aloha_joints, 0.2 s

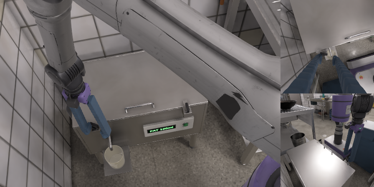R joints 45 66 99 1 16 -113, 521 -487 608, 0 1 -100, -92 40 1, 54. Torso joints 214. Camera 330 61 1665, -1 -54 -84, -98 16 -9
[0.785, 1.152, 1.724, 0.018, 0.276, -1.964, 0.28, 0.214]

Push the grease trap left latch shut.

[0.797, 1.157, 1.702, -0.013, 0.289, -1.937, 0.29, 0.214]
